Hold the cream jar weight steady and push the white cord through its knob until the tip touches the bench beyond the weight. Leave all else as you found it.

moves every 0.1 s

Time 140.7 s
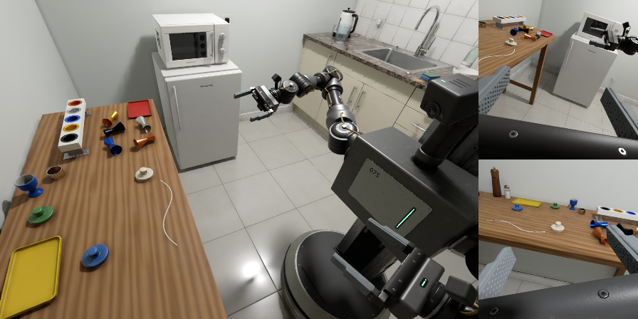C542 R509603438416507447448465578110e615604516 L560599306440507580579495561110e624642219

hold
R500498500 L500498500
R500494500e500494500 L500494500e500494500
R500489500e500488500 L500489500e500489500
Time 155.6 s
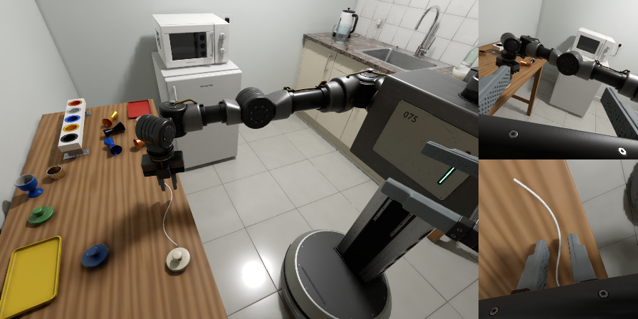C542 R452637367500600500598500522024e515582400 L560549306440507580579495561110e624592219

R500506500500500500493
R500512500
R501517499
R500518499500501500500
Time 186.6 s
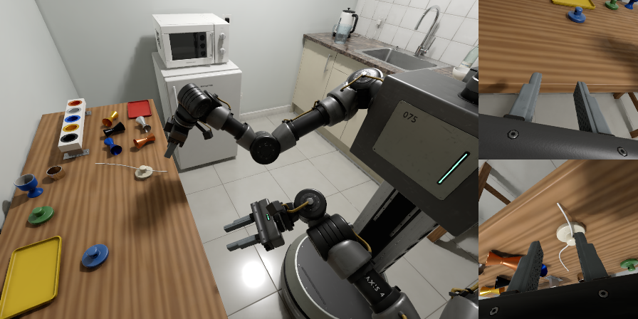C542 R446625396453588498503500400039e527619400 L498630321410541484482500598040e586617263

hold
hold
hold
hold
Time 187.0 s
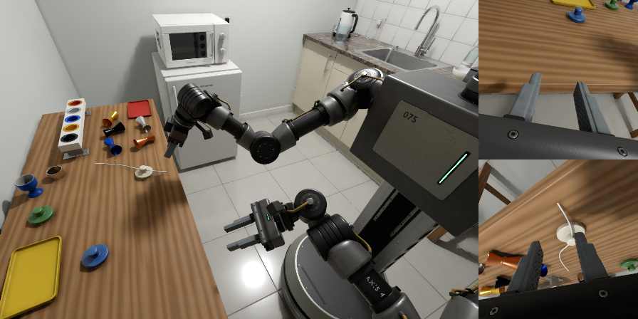C542 R446625396453588499503500400039e527619400 L498630321410541484482500598040e586617263

hold
hold
hold
hold
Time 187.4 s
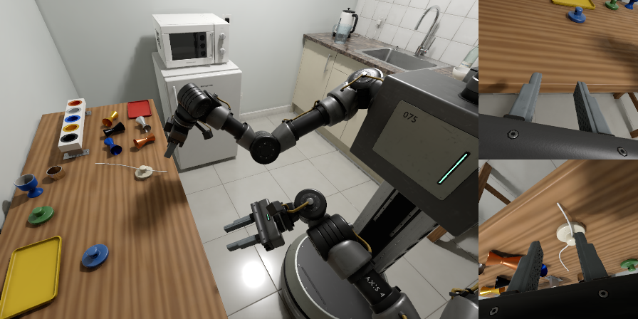C542 R446625396453588499503500400039e527619400 L498630321410541483482500598040e586617263

done
